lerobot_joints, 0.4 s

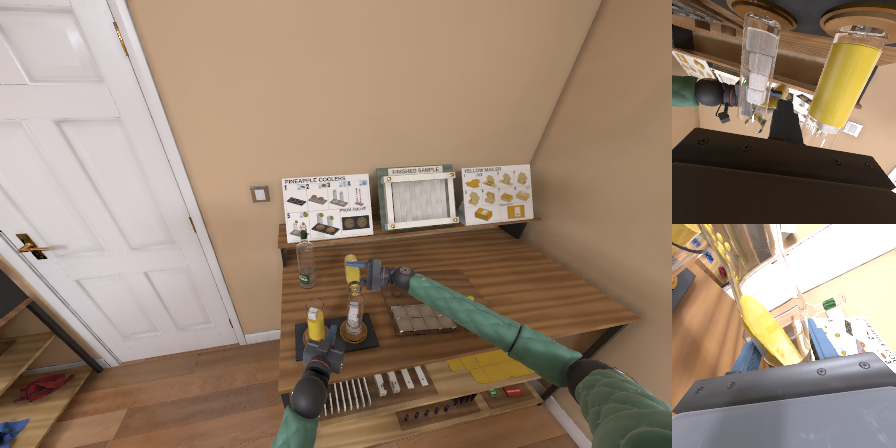R joints 22 50 -38 101 -42 32 17, 773 -220 193, 44 90 -6, 24 -5 97, 57. L joints -11 3 -34 119 -13 -27 9, 590 -117 126, 87 -48 -14, 48 88 0, 0. Torso joints 859. Base. Camera 147 -26 802, 84 -19 -51, -22 -97 0
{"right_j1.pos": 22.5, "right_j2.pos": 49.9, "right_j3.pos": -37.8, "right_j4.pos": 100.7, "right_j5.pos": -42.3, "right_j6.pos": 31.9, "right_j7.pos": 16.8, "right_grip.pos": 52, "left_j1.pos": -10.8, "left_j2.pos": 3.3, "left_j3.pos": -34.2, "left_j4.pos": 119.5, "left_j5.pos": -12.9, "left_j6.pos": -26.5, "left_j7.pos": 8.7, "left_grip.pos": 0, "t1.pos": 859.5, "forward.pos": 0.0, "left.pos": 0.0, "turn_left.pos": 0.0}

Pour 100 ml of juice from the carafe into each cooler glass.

{"right_j1.pos": 21.4, "right_j2.pos": 49.2, "right_j3.pos": -35.7, "right_j4.pos": 101.1, "right_j5.pos": -42.9, "right_j6.pos": 32.4, "right_j7.pos": 12.4, "right_grip.pos": 33, "left_j1.pos": -10.8, "left_j2.pos": 3.3, "left_j3.pos": -34.2, "left_j4.pos": 119.5, "left_j5.pos": -12.9, "left_j6.pos": -26.5, "left_j7.pos": 8.7, "left_grip.pos": 0, "t1.pos": 859.6, "forward.pos": 0.0, "left.pos": 0.0, "turn_left.pos": 0.0}
